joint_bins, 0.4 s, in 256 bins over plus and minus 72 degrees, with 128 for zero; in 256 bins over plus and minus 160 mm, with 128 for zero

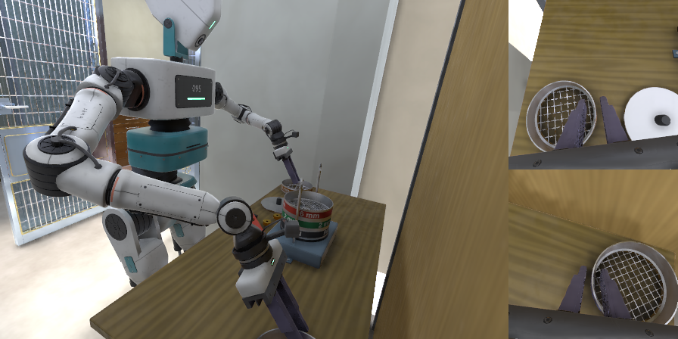R joints 52 54 -69 82 -128 47 32, 624 -355 792, 56 3 -83, 6 -100 0, 26. L joints -2 71 -16 126 -138 66 48, 437 367 842, 50 3 -87, 6 -100 0, 26. Torso joints 372. Base. Camera 657 -741 1224, -34 89 -30, 92 38 7

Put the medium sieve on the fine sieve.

128 128 128 128 128 128 128 0 128 128 128 128 128 128 128 52 128 128 128 128
